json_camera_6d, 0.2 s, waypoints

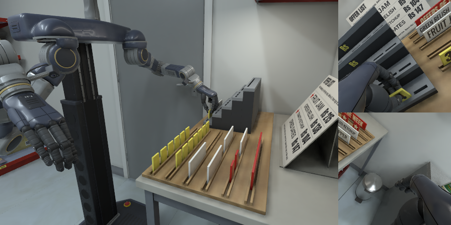R -251 91 428, 3 96 29, 88 11 -46, 96, tips 15 -12 123, 21 106 124, 4 106 125, -13 107 122, -28 104 102. L 217 -11 1031, 14 97 22, -88 1 48, 4, tips 15 -36 124, 24 -55 125, 6 -55 125, -10 -42 56, -22 -42 51. Base. Camera 378, -3 -96 -29
{"right": {"position": [-0.251, 0.091, 0.428], "rotation": [0.471, -0.273, 0.839, 0.881, 0.110, -0.459], "gripper": 0.096, "thumb": [0.015, -0.012, 0.123], "index": [0.021, 0.106, 0.124], "middle": [0.004, 0.106, 0.125], "ring": [-0.013, 0.107, 0.122], "little": [-0.028, 0.104, 0.102]}, "left": {"position": [0.217, -0.011, 1.031], "rotation": [-0.463, 0.262, -0.847, -0.876, 0.012, 0.483], "gripper": 0.004, "thumb": [0.015, -0.036, 0.124], "index": [0.024, -0.055, 0.125], "middle": [0.006, -0.055, 0.125], "ring": [-0.010, -0.042, 0.056], "little": [-0.022, -0.042, 0.051]}, "base": [0.000, 0.000, 0.000]}

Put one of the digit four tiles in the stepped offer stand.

{"right": {"position": [-0.251, 0.091, 0.428], "rotation": [0.471, -0.272, 0.839, 0.881, 0.110, -0.459], "gripper": 0.096, "thumb": [0.015, -0.012, 0.123], "index": [0.021, 0.106, 0.124], "middle": [0.004, 0.106, 0.125], "ring": [-0.013, 0.107, 0.122], "little": [-0.028, 0.104, 0.102]}, "left": {"position": [0.216, -0.012, 1.031], "rotation": [-0.464, 0.260, -0.847, -0.872, 0.036, 0.488], "gripper": 0.009, "thumb": [0.015, -0.033, 0.124], "index": [0.024, -0.059, 0.125], "middle": [0.006, -0.058, 0.125], "ring": [-0.010, -0.042, 0.057], "little": [-0.021, -0.041, 0.051]}, "base": [0.000, 0.000, 0.000]}
